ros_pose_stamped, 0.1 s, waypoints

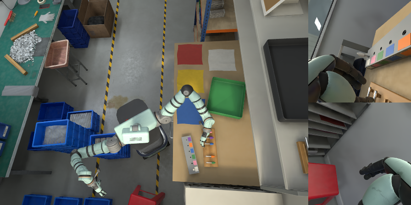R 378 -424 197, 0 0 -100, 100 0 0, 81, tips 13 -10 103, 18 89 104, 3 90 105. L 468 404 89, 49 -7 -87, -44 84 -31, 25, tips 13 -21 105, 17 -58 105, 4 -58 105. Base. Camera 565 115 1592, -38 7 -92, 47 87 -13
right_pose: {position: {x: 0.3783, y: -0.4236, z: 0.1970}, orientation: {x: -0.707, y: -0.707, z: 0.000, w: 0.001}}
right_gripper: {position: 0.0806}
right_thumb: {thumb_x: 0.0126, thumb_y: -0.0103, thumb_z: 0.1033}
right_index: {index_x: 0.0178, index_y: 0.0890, index_z: 0.1043}
right_middle: {middle_x: 0.0034, middle_y: 0.0896, middle_z: 0.1053}
left_pose: {position: {x: 0.4676, y: 0.4035, z: 0.0888}, orientation: {x: -0.261, y: 0.931, z: -0.102, w: 0.235}}
left_gripper: {position: 0.0245}
left_thumb: {thumb_x: 0.0127, thumb_y: -0.0210, thumb_z: 0.1046}
left_index: {index_x: 0.0174, index_y: -0.0578, index_z: 0.1055}
left_middle: {middle_x: 0.0036, middle_y: -0.0584, middle_z: 0.1052}
base: {forward: 0.0000, left: 0.0000, turn_left: 0.000}

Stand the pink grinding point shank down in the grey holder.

right_pose: {position: {x: 0.3784, y: -0.4235, z: 0.1970}, orientation: {x: -0.707, y: -0.707, z: 0.000, w: 0.001}}
left_pose: {position: {x: 0.4614, y: 0.4143, z: 0.0867}, orientation: {x: -0.287, y: 0.930, z: -0.098, w: 0.208}}
left_gripper: {position: 0.0239}
left_thumb: {thumb_x: 0.0125, thumb_y: -0.0210, thumb_z: 0.1046}
left_index: {index_x: 0.0174, index_y: -0.0577, index_z: 0.1055}
left_middle: {middle_x: 0.0036, middle_y: -0.0587, middle_z: 0.1050}
base: {forward: 0.0003, left: 0.0000, turn_left: 0.000}
